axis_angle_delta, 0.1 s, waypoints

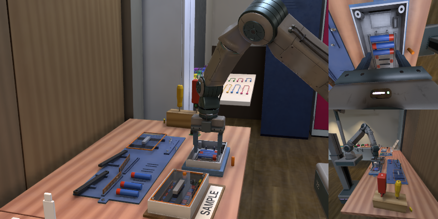R 500 -242 42, 0 0 -100, -100 6 0, 70. Base. Camera 399 915 470, 21 -95 -24, -98 -21 0

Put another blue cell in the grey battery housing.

position: 1.7 1.4 3.0; rotation: 0.56 0.52 0.64 0.2; gripper: 7.1
base: 0.0 0.0 0.0
